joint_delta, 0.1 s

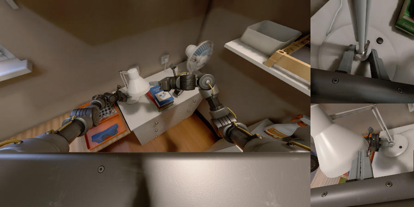R joints 34 14 -25 104 -66 -21 79, 541 19 388, 31 88 -37, 77 -46 -44, 0. L joints 39 11 4 21 -45 -15 -19, 684 233 81, 58 -53 -62, -67 -74 1, 30. Torso joints 943. Base. Head 0 58. Camera 116 -4 845, 53 0 -85, 0 -100 0

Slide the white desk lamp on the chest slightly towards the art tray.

R500488490492505489494505 L537502498418515535464494 B500500500
